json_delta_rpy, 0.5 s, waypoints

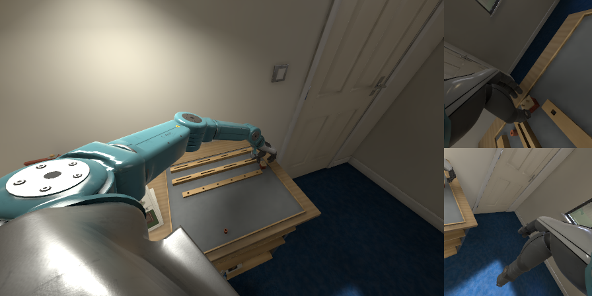R 428 -200 308, 0 0 -100, 100 0 0, 96, tips 15 -12 123, 21 106 124, 4 106 125. L 648 266 58, 9 11 -99, -80 60 0, 40, tips 15 -19 125, 22 -74 126, 4 -74 126. Base. Head 43 41. Camera 108 57 617, 55 51 -66, 68 -73 0

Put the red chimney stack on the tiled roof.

{"right": {"position": {"x": -0.2, "y": 0.2, "z": 0.3}}, "left": {"position": {"x": 0.9, "y": 0.3, "z": -29.4}, "rotation": {"roll": 0.0, "pitch": -0.1, "yaw": 0.0}, "thumb": {"thumb_x": 0.1, "thumb_y": 0.0, "thumb_z": 0.0}, "index": {"index_x": -0.1, "index_y": 0.9, "index_z": 0.0}, "middle": {"middle_x": 0.0, "middle_y": 0.1, "middle_z": 0.0}}, "base": {"forward": -0.5, "left": 0.3, "turn_left": 0.0}, "head": {"pan": -0.1, "tilt": 0.0}}
